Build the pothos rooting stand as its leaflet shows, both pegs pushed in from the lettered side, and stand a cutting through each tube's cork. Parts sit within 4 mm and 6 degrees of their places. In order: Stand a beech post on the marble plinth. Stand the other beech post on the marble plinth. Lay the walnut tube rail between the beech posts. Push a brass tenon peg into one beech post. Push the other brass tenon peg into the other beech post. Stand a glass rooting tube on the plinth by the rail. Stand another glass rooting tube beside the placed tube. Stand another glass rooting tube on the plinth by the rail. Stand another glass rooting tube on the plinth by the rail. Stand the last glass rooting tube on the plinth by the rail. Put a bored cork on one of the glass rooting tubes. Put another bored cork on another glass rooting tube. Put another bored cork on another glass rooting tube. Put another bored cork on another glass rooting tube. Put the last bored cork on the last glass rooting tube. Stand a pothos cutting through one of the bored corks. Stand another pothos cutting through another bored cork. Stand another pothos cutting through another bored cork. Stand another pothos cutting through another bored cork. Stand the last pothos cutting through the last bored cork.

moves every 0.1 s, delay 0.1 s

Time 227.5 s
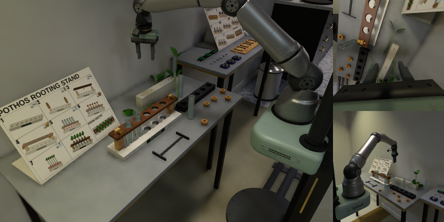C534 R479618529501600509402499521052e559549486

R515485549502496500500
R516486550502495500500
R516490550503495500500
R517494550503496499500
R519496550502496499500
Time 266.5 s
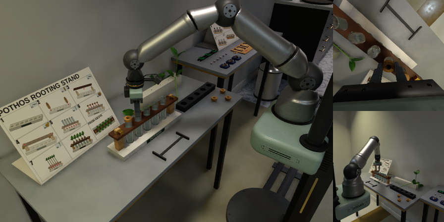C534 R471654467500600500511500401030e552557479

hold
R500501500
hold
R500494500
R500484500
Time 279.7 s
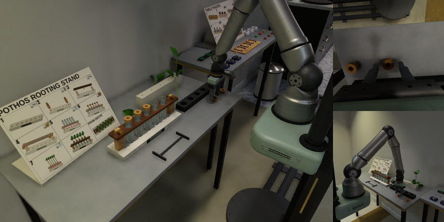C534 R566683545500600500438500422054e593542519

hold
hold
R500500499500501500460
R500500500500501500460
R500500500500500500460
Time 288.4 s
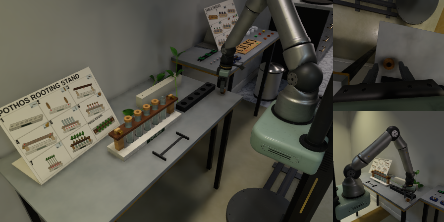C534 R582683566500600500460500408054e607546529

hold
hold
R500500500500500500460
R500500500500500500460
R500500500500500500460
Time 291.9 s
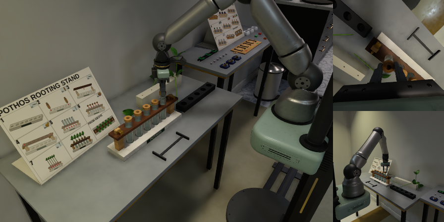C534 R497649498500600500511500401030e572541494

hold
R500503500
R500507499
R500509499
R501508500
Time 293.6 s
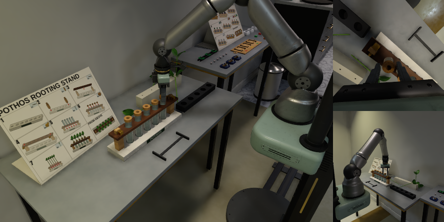C534 R497655498500600500511500401043e570543495

R495479503500497499500
R485485507500493496500
R476493509501489493500
R470500511502486492500
R468507512503485491486
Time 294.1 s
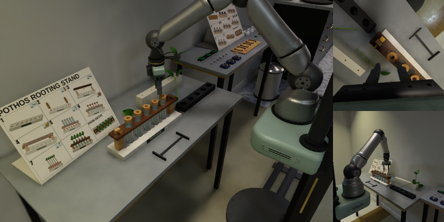C534 R491647501506600501521500402043e567546495

R467514512503485491500
R469519511504485492500
R472523511505484492500
R475528510505484492500
R478532510505485493500
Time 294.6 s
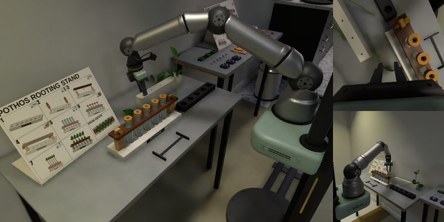C534 R473654508521597511549499413029e547571493

R483533509506485494500
R487534508507485494500
R491531507506488495500
R496525506504492497500
R498515504502495499500
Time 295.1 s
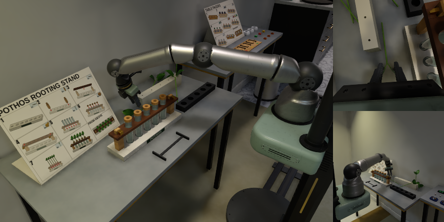C534 R465672512529592527570499429029e536601485

R499507501
hold
hold
hold
R503511504
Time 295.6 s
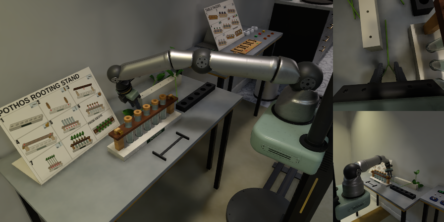C534 R464677513528591530573500432029e536604484

R507521508500501500500
R507522509
R505517506
R503509503
hold
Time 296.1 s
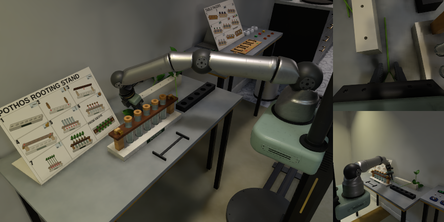C534 R467685516529591530573500431029e536605486

hold
R500500500500500500471
hold
hold
hold
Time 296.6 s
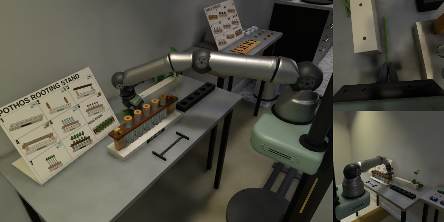C534 R468686517528591530573500431004e536605487

R500498500
R500490500
R500480500
R500468499
R499461499499500501500
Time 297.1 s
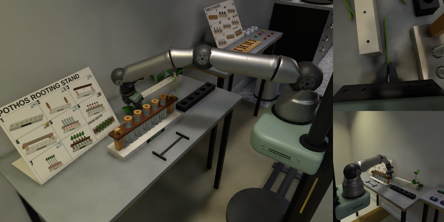C534 R468680517528591530573500431004e537602487

R500462497495500505500e511461514
R500466495490499509500
R500467493487499511500
R500469490486499512500
R500470489486499512500
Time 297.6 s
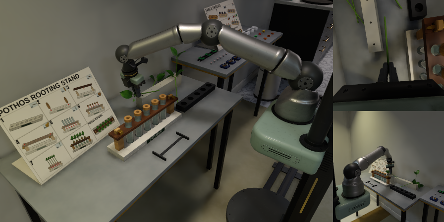C534 R467660514514598516574500432004e544580495

R501469489486500512500
R501469488485500513500
R501469488485499513500
R502469487486499512500
R503470485486499512500
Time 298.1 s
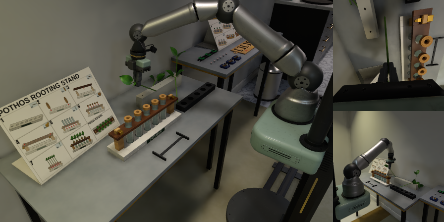C534 R468642507490599489574501433004e559561506

R504470484485499512500
R504471483485499512500
R504472481485499512500
R506472480485499512500
R507474479485499512500
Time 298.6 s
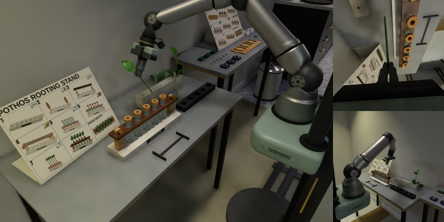C534 R470626497468587463576500434004e575552515

R508476478486499512500
R508479477486499512500
R509481475485499512500
R509485475485499512500
R510489477486499511500
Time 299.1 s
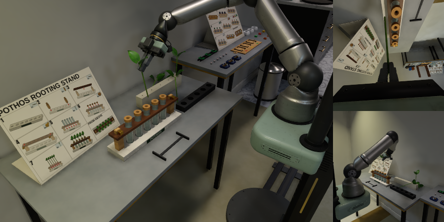C534 R475614484451565442576500435004e589551525

R508495481489499508500
R506500486493499505500
R503501492
R501501498499500501500
hold
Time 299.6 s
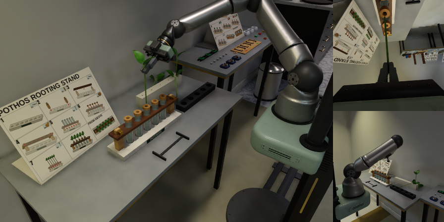C534 R478612476445550433577500436004e595558535

hold
R500505500
R500510499
R500514499
R500518500
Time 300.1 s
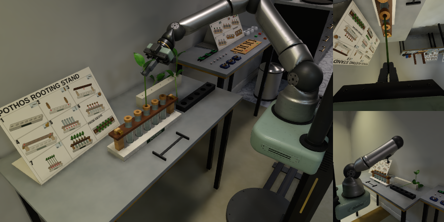C534 R478615476445550433577500436004e595560536

R500527501
R500536501
R500540500
R501540500
R500538500
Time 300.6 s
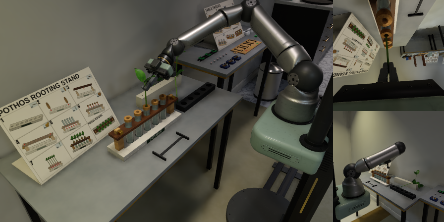C534 R478633476445550433577500436004e591570540

R500536500
R500527500
R500517500
R500507500
R500502500
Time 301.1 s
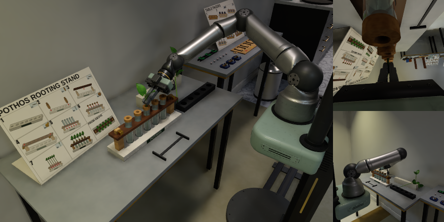C534 R478648476445550433577500436004e588581544

hold
hold
R500500500500500500515
hold
hold
hold
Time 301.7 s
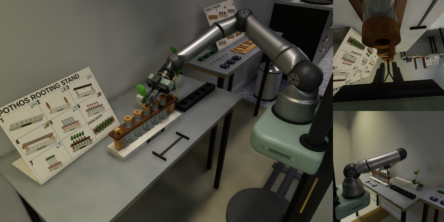C534 R478648476445550433577500436019e588582544

R504497505
R510491512
R515486520501500500500
R517486525504499499500
R516489529508497498510
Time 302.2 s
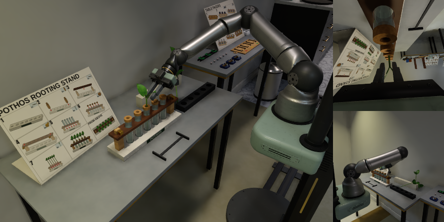C534 R483643483445551434577501436019e594579545

R515495531512495497500
R514500532515494497500
R514502532516494497500
R514504533517494497500
R514505534517494497500
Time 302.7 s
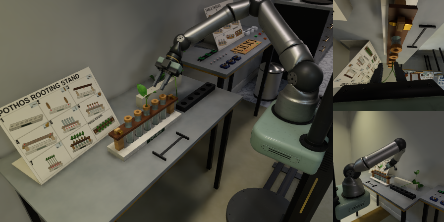C534 R491642500454569445583512446029e600564541

R514506535517494498500
R514507535517494498500
R514508534517494499500
R514509534518494499500
R515509535518494499500
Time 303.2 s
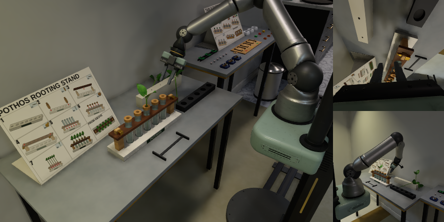C534 R500646520462586466589525462029e602554535

R514509535517494500500
R514510535517494501500
R514510535517495501500
R513510534517495501500
R513511534517494502500
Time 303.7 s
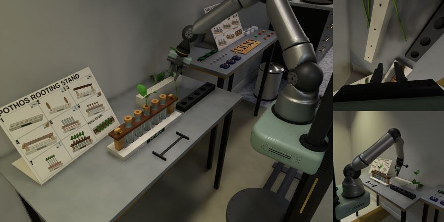C534 R508651539463593492592535482029e604548530

R513511534517494502500
R513511534517494502500
R512511534517494503500
R512512533517495503500
R510511531517495504500
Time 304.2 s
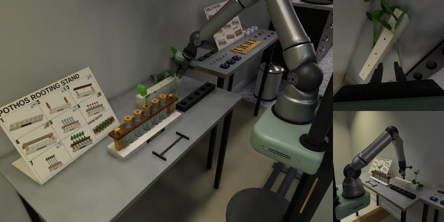C534 R515658559459589517591541506029e602544526

R509511526515495504500
R507509524512496503500
R504509521509497502500
R502509517506499501500
R501505509503500501500
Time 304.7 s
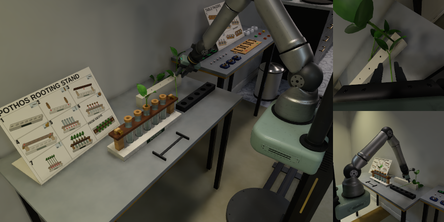C534 R519664572452581533587543523029e587543515

hold
hold
hold
hold
R494510504
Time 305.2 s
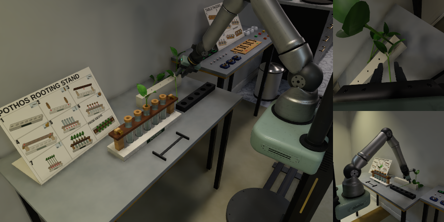C534 R519664573451580534587543524029e583544514

R488519509
R488520509
R492514507
R495507503
R498502501
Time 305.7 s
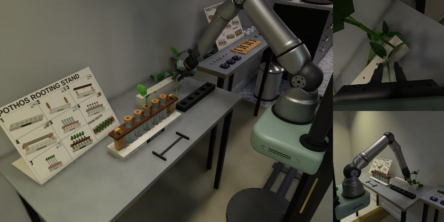C534 R514672577451580534587543524029e578551517

hold
R500500500500500500471
hold
hold
hold
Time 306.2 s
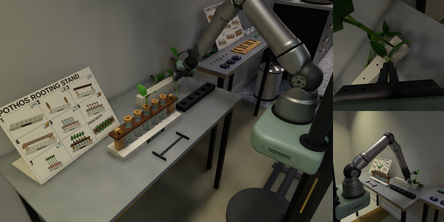C534 R514672577451580534587543524004e577552517

R500499500
R500493499
R501485498
R503477491502501500500
R504472483504502500500
R502468477506504500500e491476452
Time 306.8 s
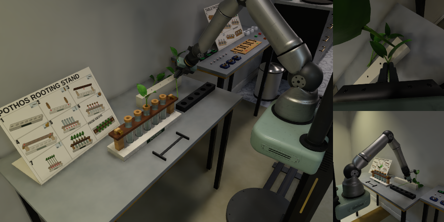C534 R515666575451580536587543524004e579547514

R501466476508505499500
R500465475509506499500
R498466475509506500500
R497467476509506500500
R497468476508506499500
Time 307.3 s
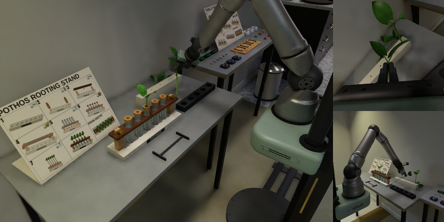C534 R515648562455574551589539522004e573536482

R496467475508506499500
R495467474509506499500
R493467473509506498500
R492465471510506498500
R491463469511506498500
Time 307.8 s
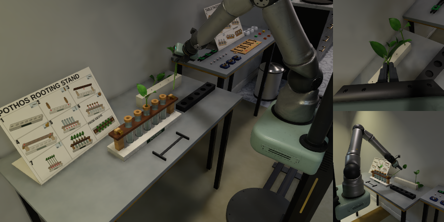C534 R513629547463565566592535518004e572535448

R490461466511507498500
R489461466510507498500
R488463465510507497500
R487464464511507497500
R485465464511507497500e503531460
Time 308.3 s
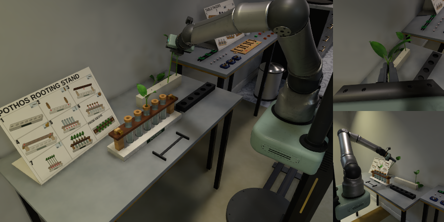C534 R507608529474553581595528512004e577546416

R485467463510507497500
R483470462510507496500
R482472461510507496500
R480475460510507496500
R479479459510507496500e488529488
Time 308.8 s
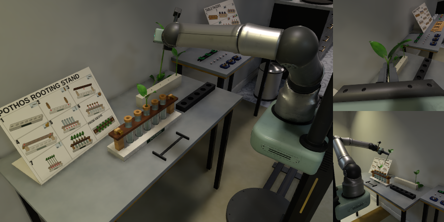C534 R498591508489538592598520504004e577560400

R477485459510507495500e483531493
R475491459510507494500e480531498
R474499460509507494500e475533503
R473510462509507495500
R474521467509507495500
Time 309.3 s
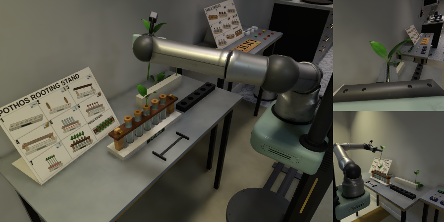C534 R485583484504521598599510493004e568577397

R476531473509507494500
R479538479509506494500
R483542485507506494500
R489538491505505496500
R494530497503502498500
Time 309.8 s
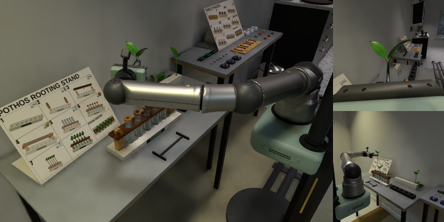C534 R473601469518503598598502482004e552599406

R497519500501501499500
R499508501
hold
hold
hold
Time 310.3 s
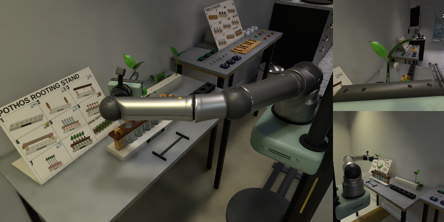C534 R471610469521500598598500479004e549605410

R499505500
R499510500
R499515501e500512500
R500518500
R500527499
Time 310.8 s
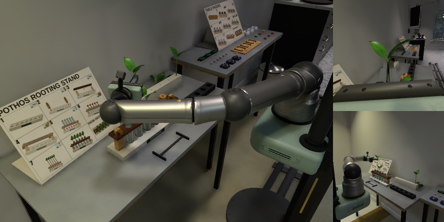C534 R471614469521500598598500479004e549608410

R500536500
R500540500
R500540500
R500539500
R500537500
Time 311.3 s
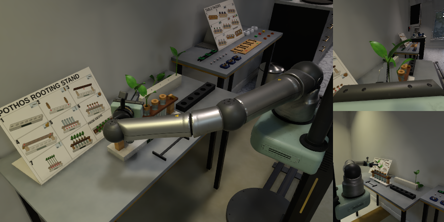C534 R471633468521500598598500479004e548618412

R500527500
R500517500
R500508500
R500502500
hold
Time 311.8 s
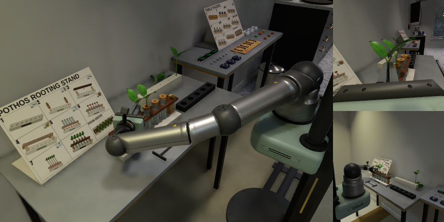C534 R471646468521500598598500479004e546625416

hold
R500500500500500500515
hold
hold
hold
R500499498
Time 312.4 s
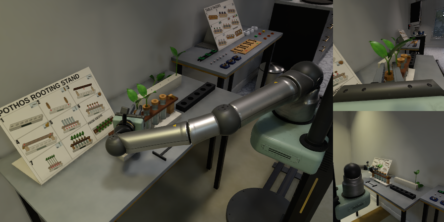C534 R471646468521500598598500479019e547625416

R498499488
R496500477
R497501475
R502500479500500500510
R509500491500499500500
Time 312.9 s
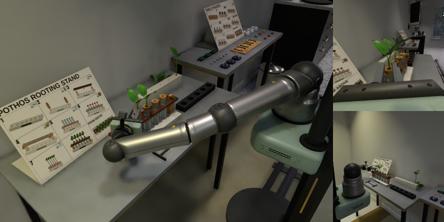C534 R470646460521500598598500479019e544626420

R515500503500498500500e525494456
R519499508499498500500e528494457
R520499513498496500500
R523499521497493501500
R525499526496491501500
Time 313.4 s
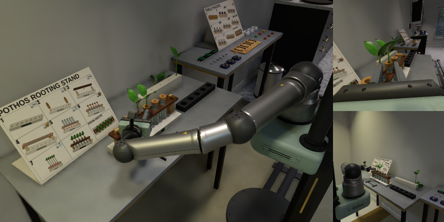C534 R478646461516501599599500484029e556623402

R527499532496488500500e539488464
R529500538495486500500e539489468
R530499541494486500500
R528499543495486500500
R526499544495485499500
